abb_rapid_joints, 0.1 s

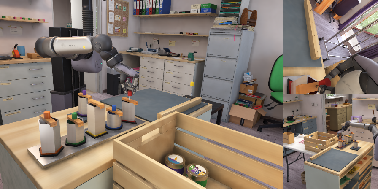R joints 135 83 50 80 -72 -60 -24, 505 -446 133, 3 0 -100, 96 28 2, 4, tips 14 28 104, 14 51 105, 5 37 52, -8 36 46. Torso joints 735. Base. Camera 759 -1126 340, -28 92 -28, 95 30 5
MoveAbsJ [135.0,82.7,50.4,80.1,-71.6,-60.0,-24.1], vmax, fine, tool0;
g_MoveTo 3.8;
Set_thumb [13.6,28.1,104.0];
Set_index [13.8,51.5,105.1];
Set_middle [5.3,37.4,52.4];
Set_ring [-8.3,36.0,46.5];
Set_torso [735.2];
Set_base [0.0,0.0,0.0];

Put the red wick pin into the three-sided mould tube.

MoveAbsJ [133.6,83.1,49.4,80.6,-71.3,-57.7,-24.7], vmax, fine, tool0;
g_MoveTo 1.3;
Set_thumb [13.6,28.6,103.5];
Set_index [13.7,51.0,104.6];
Set_middle [5.3,37.5,52.3];
Set_ring [-8.3,36.0,46.4];
Set_base [0.0,0.1,0.0];
